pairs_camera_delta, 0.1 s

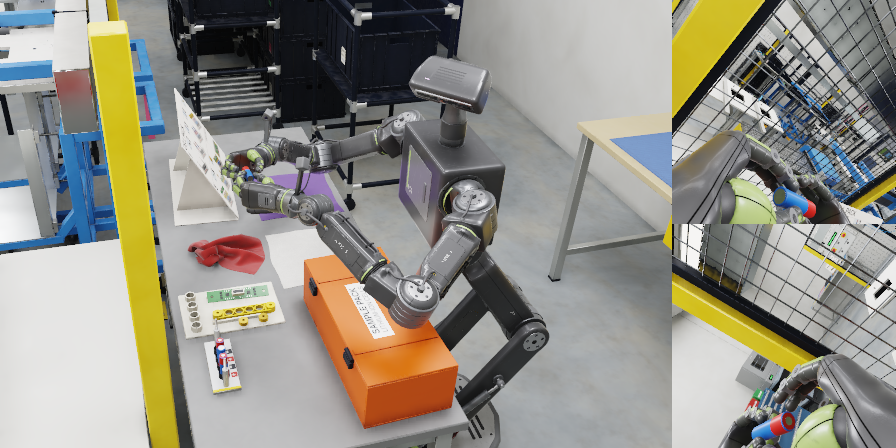R -216 -129 1795, 26 39 -89, -97 11 -23, 40, tips 15 19 125, 24 74 125, 7 74 125, -10 41 65, -21 39 59. L -203 -111 1757, -30 -42 86, 95 -13 27, 11, tips 15 -33 124, 23 -59 125, 6 -60 126, -10 -41 58, -22 -41 52. Base. Camera 1257, 3 -83 -55

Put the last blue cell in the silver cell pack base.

R: position x=+0 y=-1 z=+4 grip=+1 thumb thumb_x=+0 thumb_y=+0 thumb_z=+0 index index_x=+0 index_y=+0 index_z=+0 middle middle_x=+0 middle_y=+0 middle_z=+0 ring ring_x=+0 ring_y=-1 ring_z=+1 little little_x=+0 little_y=+0 little_z=-1 | L: position x=+2 y=+3 z=-5 grip=-11 thumb thumb_x=+1 thumb_y=-7 thumb_z=-2 index index_x=-1 index_y=+4 index_z=-1 middle middle_x=+0 middle_y=+4 middle_z=-2 ring ring_x=+0 ring_y=+0 ring_z=+0 little little_x=+1 little_y=+1 little_z=+1 | base forward=+0 left=+0 turn_left=+0.0
